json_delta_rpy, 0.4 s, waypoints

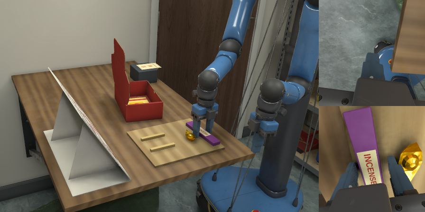R 464 155 25, 0 0 -100, 99 17 -1, 54. L 380 382 71, 9 0 -100, 0 -100 0, 0. Base. Camera 1117 1208 738, -36 -82 -44, -92 38 5

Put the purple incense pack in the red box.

{"right": {"position": {"x": 0.7, "y": -2.4, "z": 57.6}, "rotation": {"roll": 0.1, "pitch": -0.1, "yaw": -0.5}, "grip": 0.31}, "left": {"position": {"x": -0.2, "y": -0.1, "z": 0.1}}, "base": {"forward": 0.0, "left": 0.2, "turn_left": 0.0}}
